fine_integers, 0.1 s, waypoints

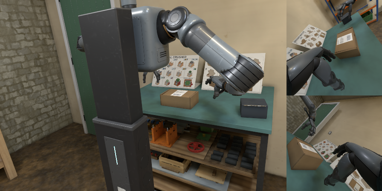R 443 -243 135, 53 46 -71, 52 48 71, 83, tips 17 -3 123, 28 96 125, 6 97 125, -17 97 121. L 510 205 152, 0 0 -100, -44 90 0, 83, tips 17 4 124, 28 -96 125, 6 -96 124, -17 -96 121. Base. Camera -665 -506 482, 79 53 -30, 53 -84 -10
44258,-24275,13476,10660,24086,9908,8290,1668,-284,12342,2811,9634,12468,560,9678,12480,-1707,9686,12105,51029,20527,15184,7105,-30601,-26,8314,1656,350,12369,2808,-9607,12486,560,-9620,12435,-1703,-9646,12130,0,0,0

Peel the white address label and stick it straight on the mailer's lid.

done
